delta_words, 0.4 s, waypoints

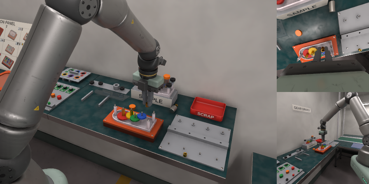R 38 495 706, 1 100 0, 81 0 -58, 12. Base. Camera 601, 0 54 84, 100 0 0

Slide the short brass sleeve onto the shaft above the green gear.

R left 48 near 26 tipaway 0 close 12 B500500500
